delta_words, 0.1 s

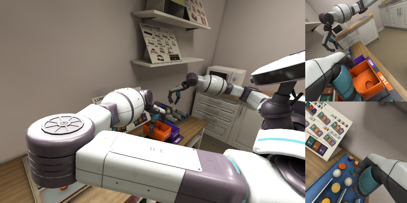R 217 474 1081, 1 100 0, -77 1 64, 17, tips 22 39 153, 34 77 154, 9 77 154. L 65 488 714, 2 100 0, -65 1 -76, 94, tips 21 -1 153, 33 -115 155, 9 -115 154. Base. Camera 628, 3 41 91, 100 -7 0

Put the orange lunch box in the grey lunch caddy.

R right 0 open 1t500500500i499500500m500500500 L right 1 down 32 tipaway 0 close 15t501476500i499512501m500513499 B500500500
